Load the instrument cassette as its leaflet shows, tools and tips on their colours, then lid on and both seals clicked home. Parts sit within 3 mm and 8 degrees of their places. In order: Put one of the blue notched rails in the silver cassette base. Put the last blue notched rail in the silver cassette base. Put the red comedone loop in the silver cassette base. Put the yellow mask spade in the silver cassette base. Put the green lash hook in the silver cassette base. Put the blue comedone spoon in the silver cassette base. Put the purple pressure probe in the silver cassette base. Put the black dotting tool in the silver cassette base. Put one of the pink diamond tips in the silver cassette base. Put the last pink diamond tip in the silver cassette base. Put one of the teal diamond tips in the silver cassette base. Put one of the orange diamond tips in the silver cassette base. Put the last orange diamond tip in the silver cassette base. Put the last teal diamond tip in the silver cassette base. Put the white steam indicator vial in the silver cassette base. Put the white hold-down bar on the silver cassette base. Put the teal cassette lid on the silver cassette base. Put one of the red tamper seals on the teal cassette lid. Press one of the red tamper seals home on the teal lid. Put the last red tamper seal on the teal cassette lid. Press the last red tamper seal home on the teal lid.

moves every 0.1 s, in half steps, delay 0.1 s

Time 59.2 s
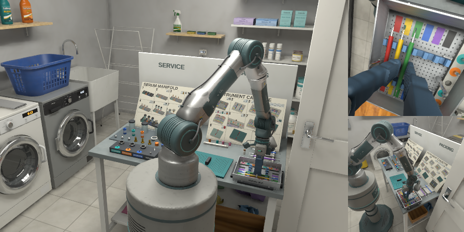C522 R605696547493598481535521591013e571550533

R500476506500494500500
R503454511503482500500
R510446522504462498500
R519460536504440498500
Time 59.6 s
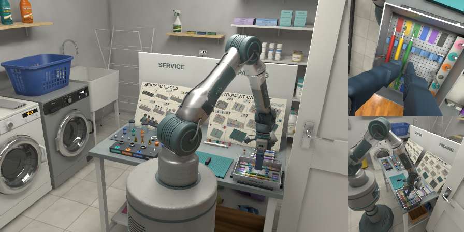C522 R606690549494598481530520593010e567546531

R524480548506424500500
R524494551507420501500
R524498551507420501500
R522500550506418503500
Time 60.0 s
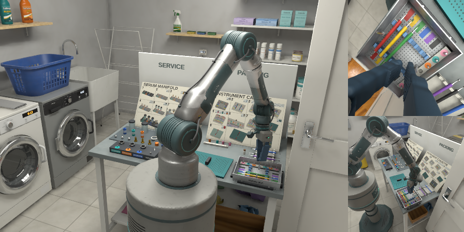C522 R610684558503599485480515597010e563544533

R524500551506418503500
R522500550506420503500
R522500550506420503500
R521502551504418504500
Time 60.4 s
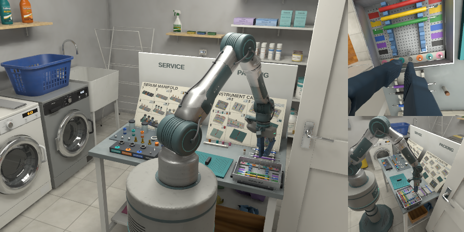C522 R616684570507599492428511569010e564546536

R521500551503418506500
R521500551502418507500
R521500549502418507500
R521502549500418506500
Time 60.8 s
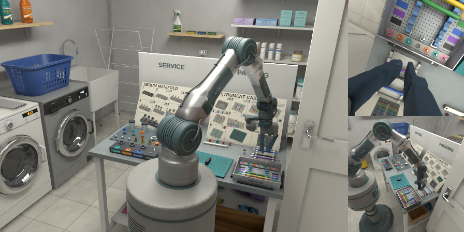C522 R621684581505600498401506516010e567551539

R521500549500418506500
R521500549499418504500
R521500549499420504500
R521500549496420504500
